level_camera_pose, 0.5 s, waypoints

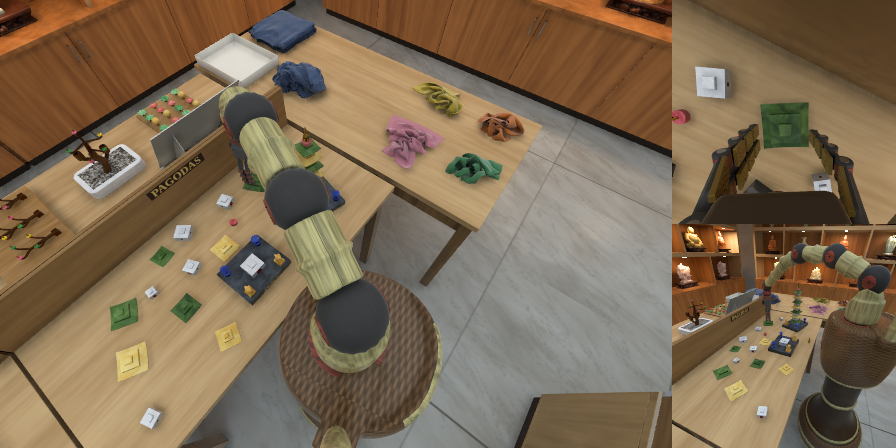R -332 980 797, 1 100 -2, 17 2 98, 79. Base. Camera 1830, 0 87 49, 100 0 0
R417745449501600498517502598079 B500500500

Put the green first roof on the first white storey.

R417751450501600499517501599079
